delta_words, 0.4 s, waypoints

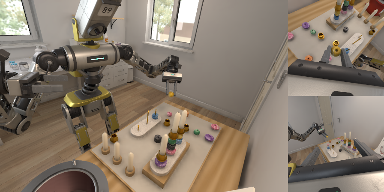R -259 211 450, 94 7 32, 33 -13 -94, 110. L 185 371 753, -4 73 -68, -100 0 6, 31. Base. Camera 1372, 4 47 88, 100 -7 0

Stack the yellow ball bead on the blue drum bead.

R left 1 tipaway 0 L right 0 tipaway 0 close 10 B500500566
